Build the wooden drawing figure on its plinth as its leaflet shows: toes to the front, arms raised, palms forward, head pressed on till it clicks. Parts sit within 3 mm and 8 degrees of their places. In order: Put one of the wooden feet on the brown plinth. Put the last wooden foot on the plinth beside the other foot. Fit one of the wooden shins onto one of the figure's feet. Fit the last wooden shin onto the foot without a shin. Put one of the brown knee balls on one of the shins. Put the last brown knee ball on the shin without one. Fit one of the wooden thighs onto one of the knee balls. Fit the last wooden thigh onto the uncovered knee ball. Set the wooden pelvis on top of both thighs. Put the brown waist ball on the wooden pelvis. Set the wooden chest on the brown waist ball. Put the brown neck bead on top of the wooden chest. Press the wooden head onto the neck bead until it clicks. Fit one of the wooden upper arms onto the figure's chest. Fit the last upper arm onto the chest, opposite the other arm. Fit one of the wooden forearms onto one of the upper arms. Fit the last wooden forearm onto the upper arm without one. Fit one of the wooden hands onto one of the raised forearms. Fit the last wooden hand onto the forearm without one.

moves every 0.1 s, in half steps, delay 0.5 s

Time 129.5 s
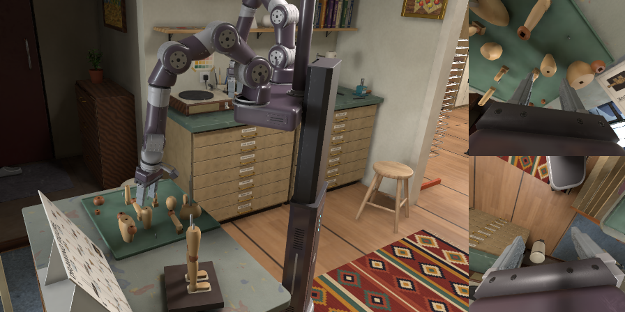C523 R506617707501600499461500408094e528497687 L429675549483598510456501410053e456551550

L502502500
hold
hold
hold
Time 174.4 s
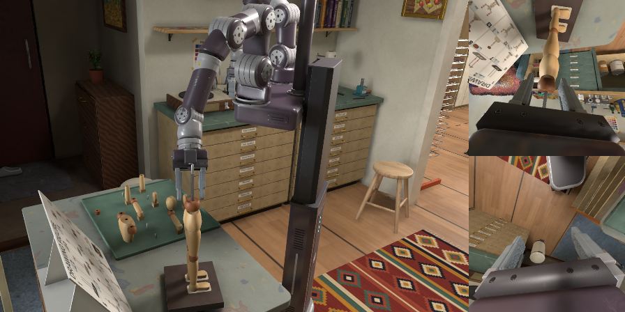C523 R506616707500600499461500408094e528497687 L474632481509579440599500514049e494531546

L420560568517482507500
L420560568517482507500
L418560569515482508500
L418560567515482508500
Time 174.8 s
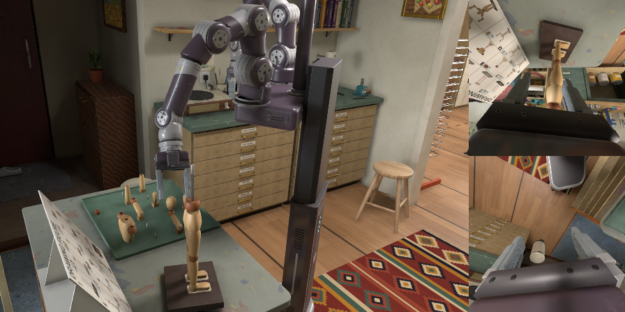C523 R506617707500600499461499408094e528497687 L462641493513584447597500524063e483534548

Re504498497 L418560567516482509500e426538506
L420558566516482509500
L424558564516484509500
L432556556514486510500
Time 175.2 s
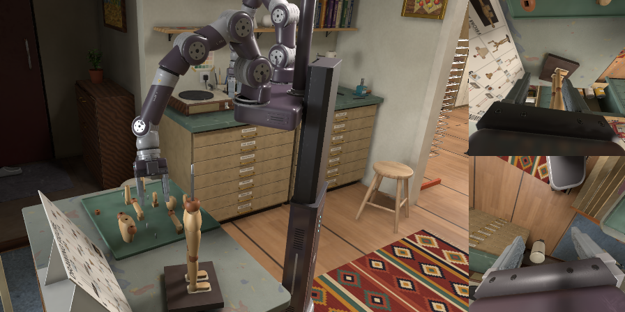C523 R506617707500600499461500408094e528497687 L443654508517590461592499539063e468543549

L449552543510488509500
L472540527
L490526512503498504500
L498516502
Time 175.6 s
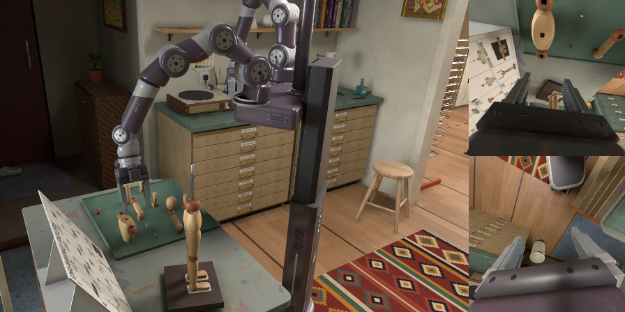C523 R505617707500600499461500408094e528497687 L426666522518594472586499551063e454553552

L500512500
L500508502
L500506502
hold
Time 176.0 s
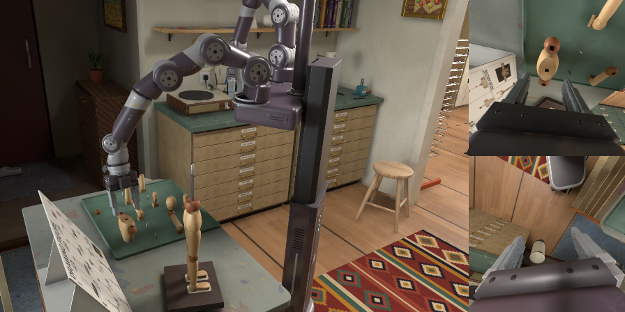C523 R506617707500600499461500408094e528497687 L417675529516596478583499556063e449565555

hold
hold
hold
hold
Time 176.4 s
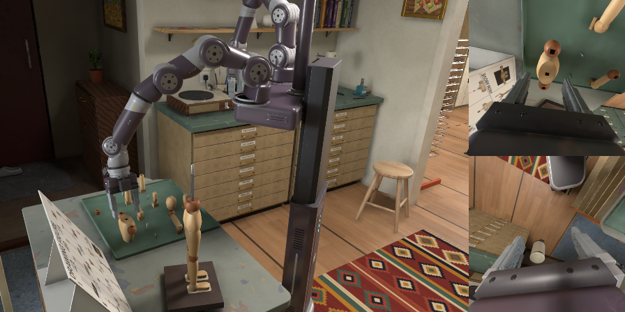C523 R506617707501600499461500408094e528497687 L417677529516596479583499556063e449568555

hold
L502518502
L502536502502500502500
L502544500
L502542500
L502536500
L502524500
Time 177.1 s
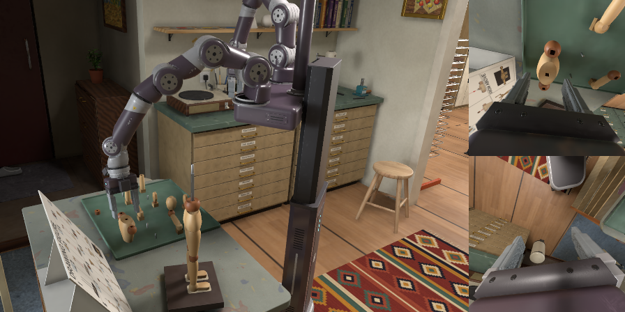C523 R506617707501600499461500408094e528497687 L417678529516596479583499556063e449568555

L502512500
hold
L502502502
L502502502500500500477
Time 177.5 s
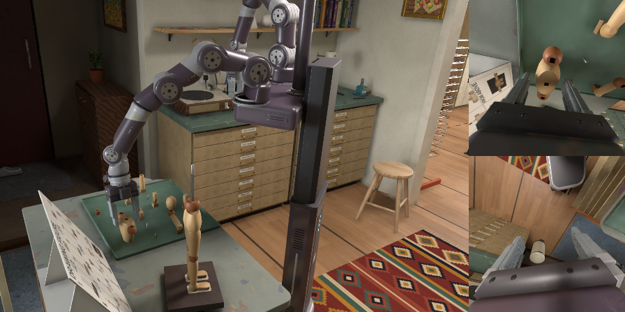C523 R506617707501600499461500408094e528497687 L417686529515597480582499557063e449576554

hold
hold
hold
L502498500
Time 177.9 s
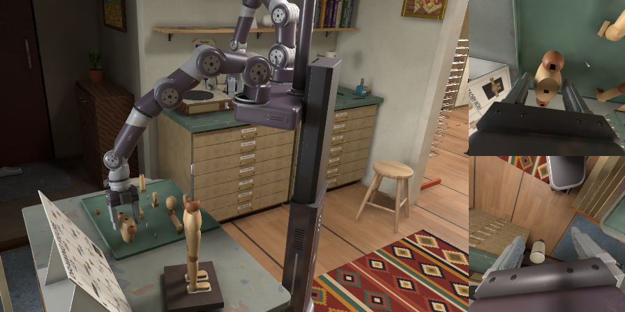C523 R506617707501600499461500408094e528497687 L417689529515597480583499556063e449579554

L502492500500500500504
L502484500
L502472502
L502462502
L502460502
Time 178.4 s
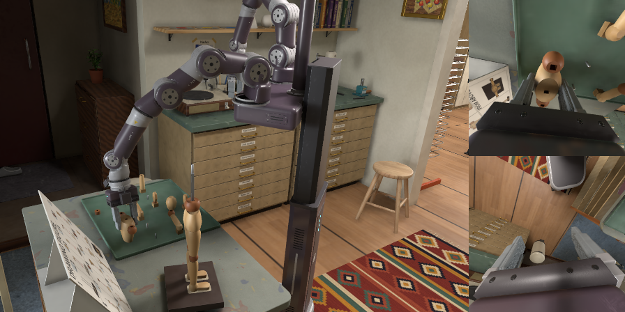C523 R506617707501600499461500408094e528497687 L417689529515597480583499556048e449579554

L502466502
L502478500
L502490500
hold
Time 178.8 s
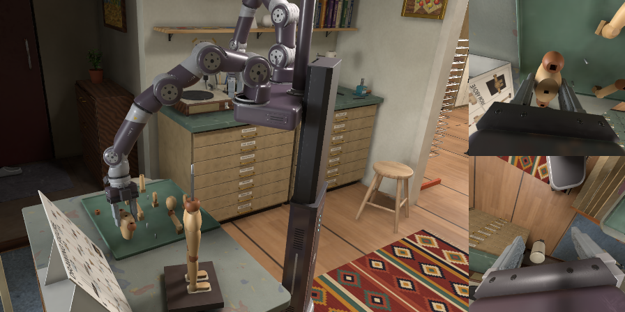C523 R506617707501600499461500408094e528497687 L417685529515597480583499556048e449576554

hold
L502472502
L504442499
L506412497
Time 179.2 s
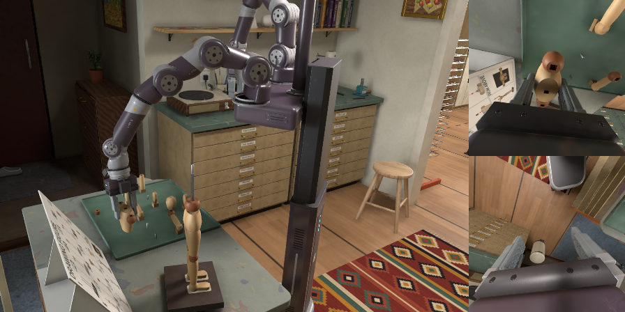C523 R506617707501600499461500408094e528497687 L417679529515597480583499556048e449569554

L509398494500500500500
L514388485500502500500
L522388476500504498500
L530394464500504498500
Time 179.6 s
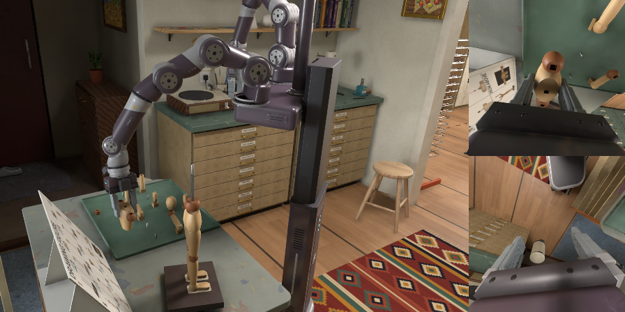C523 R505617707501600499461500408094e528497687 L416675529515597480583499556048e449567554

L539400455500506498500
L544404448502508498500
L548406445502508498500
L549408445500508498500
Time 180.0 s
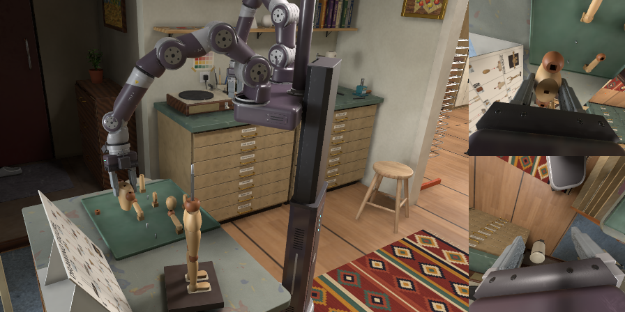C523 R506617707501600499461500408094e528497687 L418654527514597479583500555048e452548554

L551408445500508498500
L553410444499508496500
L555412444500510498500
L559416441500510498500
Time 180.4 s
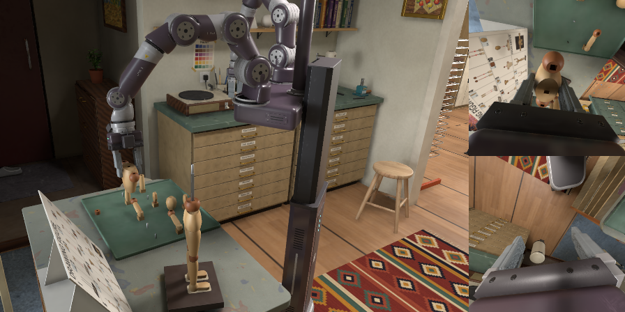C523 R506617707501600499461500408094e528497687 L425633518513597479586500551048e461530551

L563418441500510498500
L569424438500510498500
L574430437498512498500
L578438436498512498500
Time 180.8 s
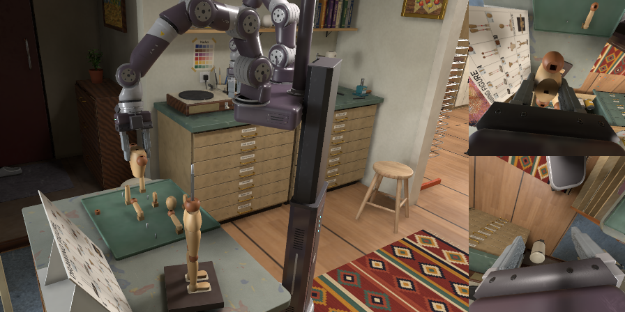C523 R506617707501600499461500408094e528497687 L435614506512597479589499545048e472516548

L583444437500512498500
L587452437500514498500
L587460439500514498500
L580474446500512498500e537498490
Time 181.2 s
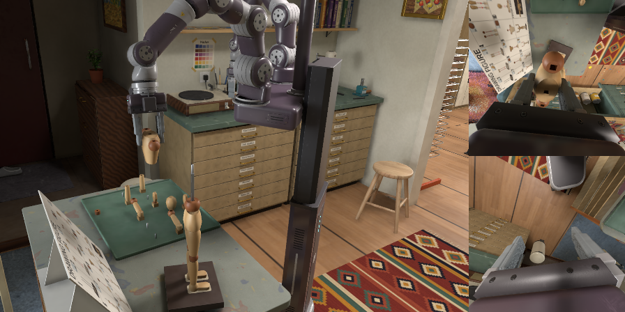C523 R506617707501600499461500408094e528497687 L448598493510597478592499538048e483507546

Re496494503 L570490456498510498500e519506495
Re497492505 L544504474e517504491
L519510491
L504516499
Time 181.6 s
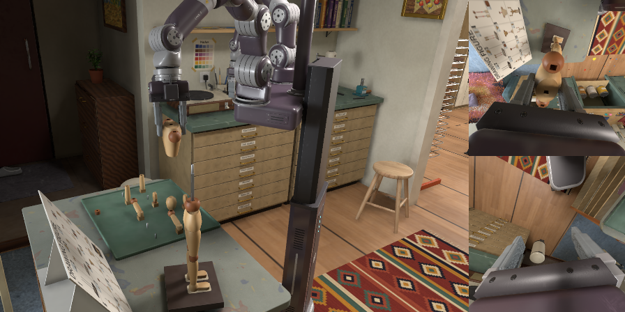C523 R506617707501600499461500408094e528497687 L465587480508597477596499529048e494501545

L502512500
hold
L502504502
hold
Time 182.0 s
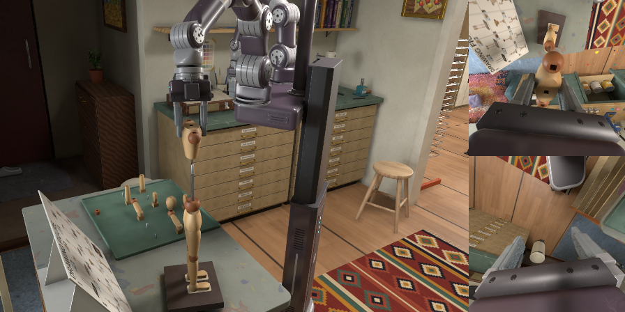C523 R506616707500600499461500408094e528497687 L476586472507597476597499523048e500501542

hold
hold
hold
hold
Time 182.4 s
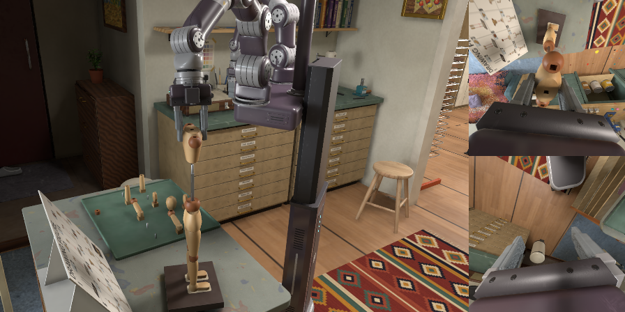C523 R506616707501600499461500408094e528497687 L476588472507597476597498523048e500502541

L502504502
L503508504
L501510504
L501510504
L501512504
L501514504
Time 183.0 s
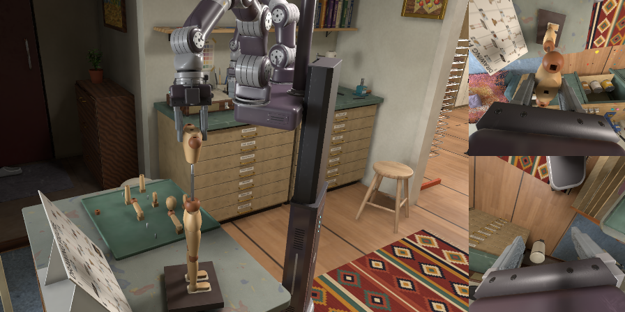C523 R506616707500600499461500408094e528497687 L476588472507597476597498523048e499502541

L500512502500502500500
L502512502
L502510502
hold
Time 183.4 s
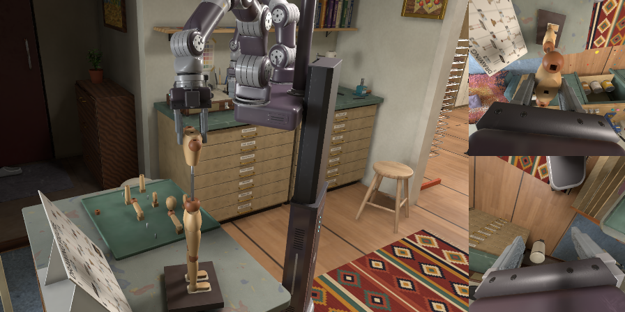C523 R506616707500600499461500408094e528497687 L476590472507597476597498523048e499502541

hold
hold
hold
hold
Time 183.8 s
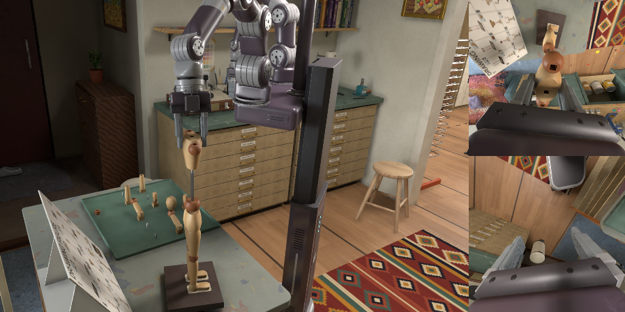C523 R506616707500600499461500408094e528497687 L476592472507597476597498522048e499503540

hold
L501498504
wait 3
L502514502
L502528502
L502536502
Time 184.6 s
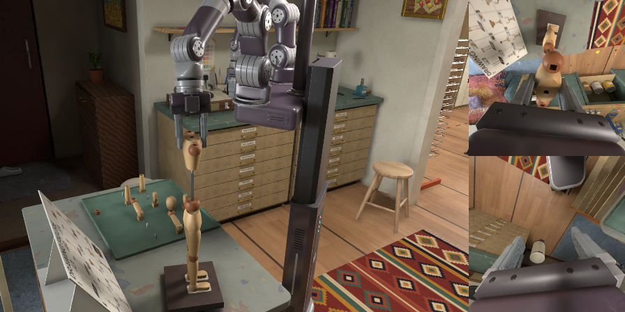C523 R506616707500600499461500408094e528497687 L476593472507597476597498523048e499503540

L500538502
L502550502
L502560502
L500564502
L500564502
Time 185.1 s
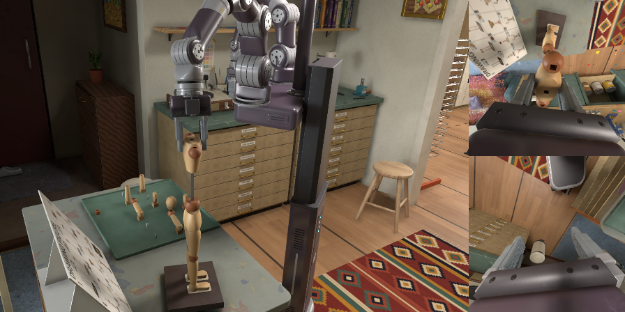C523 R506616707500600499461500408094e528497687 L476594472507597476597498523048e498504539

L500552502
L503536504
L503518504
hold
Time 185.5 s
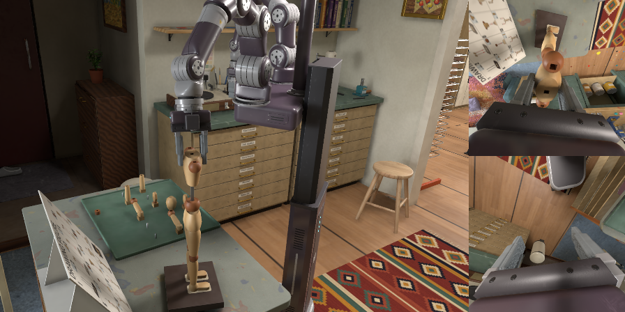C523 R506616707500600499461500408094e528497687 L476605472507597476597498523048e497509536

hold
hold
L500504502500500500510
L500504502500500500508
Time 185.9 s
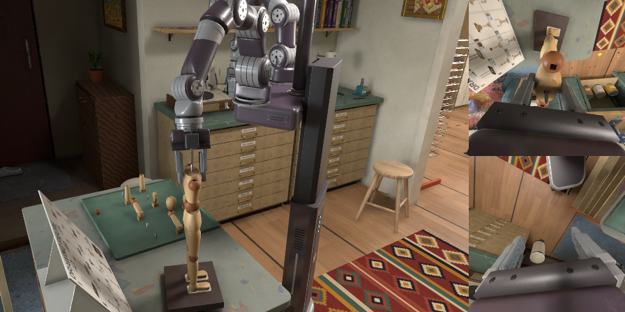C523 R506616707500600499461500408094e528497687 L476616472507597476597498523048e495514532

hold
hold
hold
hold
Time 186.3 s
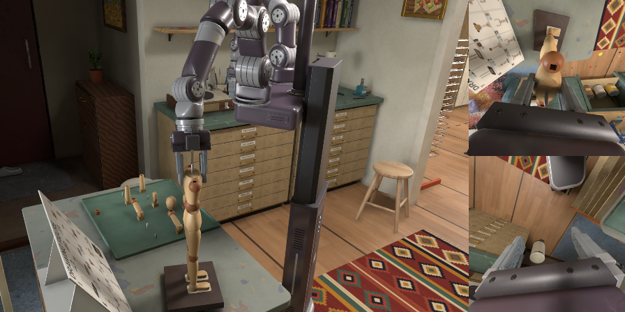C523 R506616707500600499461500408094e528497687 L476617472507597476597498522048e495514532

L498488523
L491476544
L486470563
L484472576
L482478584
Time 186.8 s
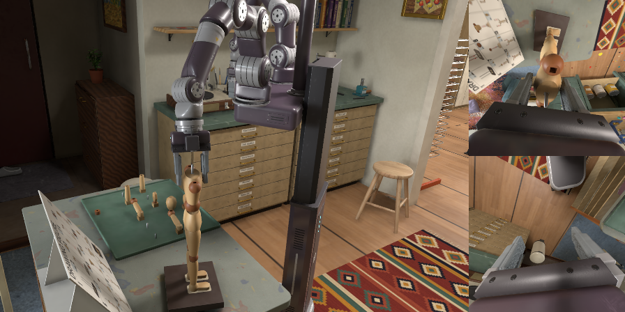C523 R506616707500600499461500408094e528497687 L476617472507597476597498522056e495515532

L481482590502500500474
L480488597
L477492601
L471498606502502500500
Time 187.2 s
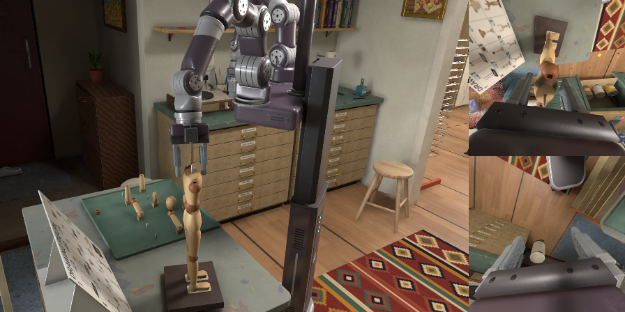C523 R506616707501600500461500408094e528497687 L474613480507597475597499522056e495510538

L463508606502506500500
L449528592500514500500
L435548574500522500500
L425564557498528500500
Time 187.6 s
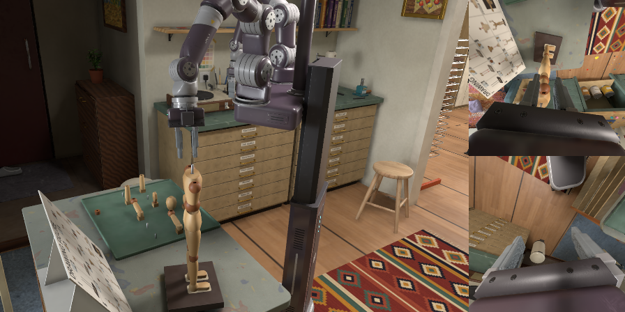C523 R506617707501600499461500408094e528497687 L470609498507597475597498523030e496504551

L419570548498530502500
L419572546498532502500
L419572546498534502500
L421572546497534505500
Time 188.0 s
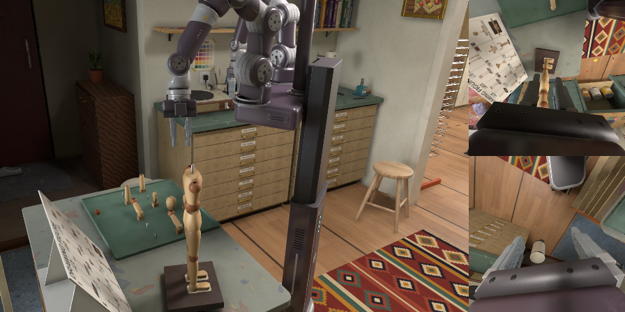C523 R506617707500600499461500408094e528497687 L463610518507596474598498518030e495503561

L421572546497534505500
L421570548497534505500
L419570546497532505500
L419570546497532505500
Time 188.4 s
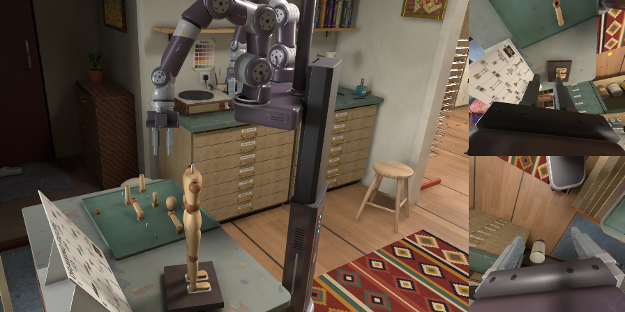C523 R506616707500600499461500408094e528497687 L449621528503596471600497501030e483512562

L419572546497534505500
L419570546497534505500
L419570546497534505500
L421570548497534507500
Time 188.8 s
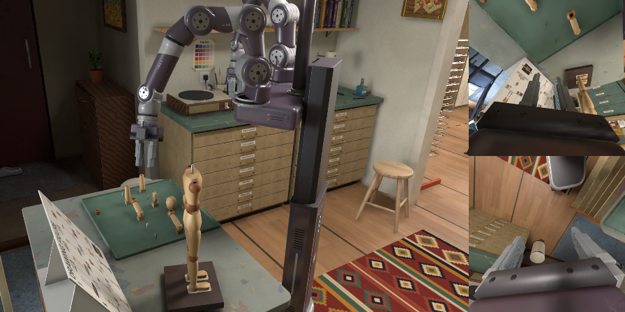C523 R506617707500600499461500408094e528497687 L430638538494595469597498474030e470526565

Re504498497 L421570548497534507500e439562523
L419568546497534507500
L419570548499534504500
L419568546499532506500
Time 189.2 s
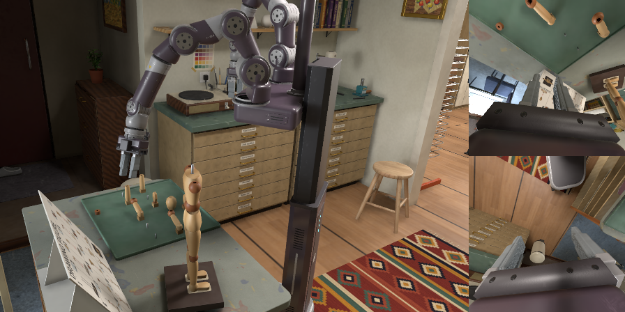C523 R506617707500600499461500408094e528497687 L415651546487594468590498456030e460541570

L425566545497532507500
L436562539497528507500
L452558530499522506500
L472542517
